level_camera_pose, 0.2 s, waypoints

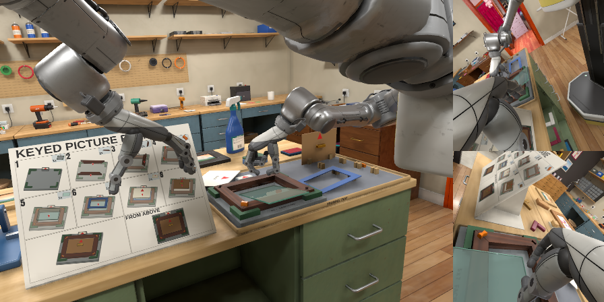R 89 313 857, -2 100 3, -98 -2 19, 8, tips 17 34 122, 18 68 123, 7 47 80, -11 43 71. L -149 198 541, 0 100 0, -79 0 -61, 104, tips 7 24 126, 25 -126 126, 7 -127 126, -11 -127 123. Base. Camera 1266, -2 26 96, 100 7 0
R522578464498600503402498519008t500500500i500500500m500500500r500500500 L463550385500600500421500439104t500500500i500500500m500500500r500500500 B500500500

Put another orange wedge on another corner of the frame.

R529576476499600502401499512008t500500501i500500501m500500501r500500501 L463550385500600500421500439103t500501500i501500499r500499500
